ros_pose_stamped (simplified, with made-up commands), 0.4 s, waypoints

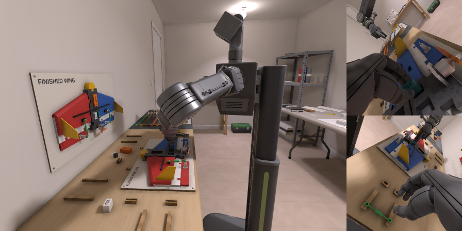R 506 -303 119, 0 0 -100, -25 97 0, 18, tips 13 24 105, 20 54 105, 5 54 105, -9 33 55, -18 33 50. L 348 131 69, 19 -21 -96, -23 94 -25, 12, tips 13 -26 105, 20 -51 106, 5 -51 106, -8 -35 50, -18 -34 45. Base. Camera 51 915 426, 33 -92 -23, -94 -33 -3
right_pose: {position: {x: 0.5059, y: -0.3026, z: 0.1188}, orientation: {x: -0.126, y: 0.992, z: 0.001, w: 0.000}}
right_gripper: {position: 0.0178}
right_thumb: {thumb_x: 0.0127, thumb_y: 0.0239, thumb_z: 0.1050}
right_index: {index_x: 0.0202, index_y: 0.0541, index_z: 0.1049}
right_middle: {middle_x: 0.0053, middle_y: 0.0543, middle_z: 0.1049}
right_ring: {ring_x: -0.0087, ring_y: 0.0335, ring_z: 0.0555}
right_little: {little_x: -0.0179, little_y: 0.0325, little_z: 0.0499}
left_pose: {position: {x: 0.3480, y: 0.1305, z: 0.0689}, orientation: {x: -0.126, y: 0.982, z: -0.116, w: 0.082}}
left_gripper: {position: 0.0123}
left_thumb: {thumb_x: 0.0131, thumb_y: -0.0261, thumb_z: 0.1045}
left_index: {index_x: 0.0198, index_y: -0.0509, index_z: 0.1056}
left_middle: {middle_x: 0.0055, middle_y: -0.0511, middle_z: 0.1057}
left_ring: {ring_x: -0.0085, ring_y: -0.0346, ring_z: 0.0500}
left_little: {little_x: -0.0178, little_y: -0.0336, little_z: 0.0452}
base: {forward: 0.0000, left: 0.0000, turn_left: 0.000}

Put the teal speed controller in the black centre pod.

right_pose: {position: {x: 0.5061, y: -0.3026, z: 0.1188}, orientation: {x: -0.126, y: 0.992, z: 0.001, w: 0.000}}
right_gripper: {position: 0.0180}
right_thumb: {thumb_x: 0.0127, thumb_y: 0.0233, thumb_z: 0.1051}
right_middle: {middle_x: 0.0053, middle_y: 0.0544, middle_z: 0.1049}
right_ring: {ring_x: -0.0088, ring_y: 0.0334, ring_z: 0.0555}
right_little: {little_x: -0.0179, little_y: 0.0329, little_z: 0.0491}
left_pose: {position: {x: 0.3467, y: 0.1308, z: 0.0642}, orientation: {x: -0.127, y: 0.986, z: -0.092, w: 0.062}}
left_gripper: {position: 0.0000}
left_thumb: {thumb_x: 0.0130, thumb_y: -0.0334, thumb_z: 0.1028}
left_index: {index_x: 0.0192, index_y: -0.0472, index_z: 0.1045}
left_middle: {middle_x: 0.0053, middle_y: -0.0475, middle_z: 0.1045}
left_ring: {ring_x: -0.0086, ring_y: -0.0348, ring_z: 0.0499}
left_little: {little_x: -0.0174, little_y: -0.0336, little_z: 0.0451}
